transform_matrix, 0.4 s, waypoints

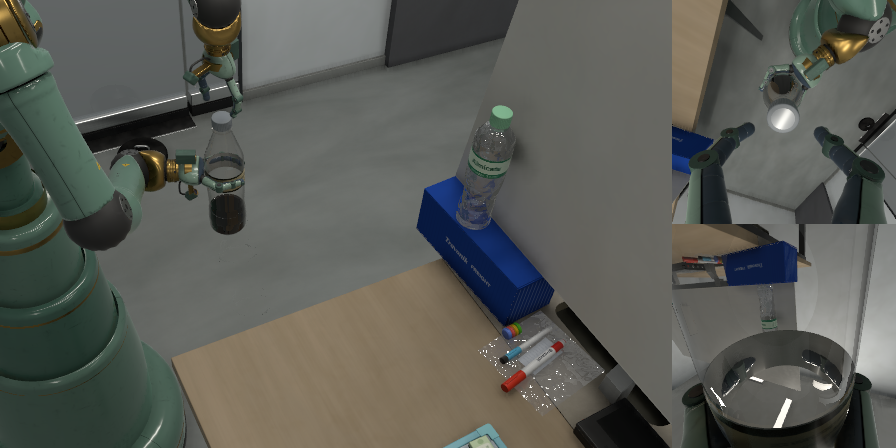R 348 -154 148, 92 -39 0, 39 92 0, 33, tips 0 -26 95, 0 18 95. L 323 -144 286, 0 0 -100, -41 91 0, 44, tips 0 28 96, 0 -27 97. Camera -15 -1054 1065, 36 58 -73, 89 -46 7
right matrix: 0.002 0.395 0.919 0.348 -0.003 0.919 -0.395 -0.154 -1.000 -0.002 0.003 0.148; gripper: 0.033; thumb: 0.000 -0.026 0.095; index: 0.000 0.018 0.095
left matrix: -0.914 -0.405 -0.001 0.323 -0.405 0.914 -0.002 -0.144 0.002 -0.001 -1.000 0.286; gripper: 0.044; thumb: 0.000 0.028 0.096; index: 0.000 -0.027 0.097

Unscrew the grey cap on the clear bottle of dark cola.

right matrix: 0.001 0.395 0.919 0.348 -0.002 0.919 -0.395 -0.154 -1.000 -0.001 0.002 0.148; gripper: 0.019; thumb: 0.000 -0.002 0.088; index: 0.000 -0.016 0.076
left matrix: -0.914 -0.405 -0.001 0.324 -0.405 0.914 -0.002 -0.146 0.002 -0.001 -1.000 0.265; gripper: 0.042; thumb: 0.000 0.025 0.096; index: 0.000 -0.024 0.097
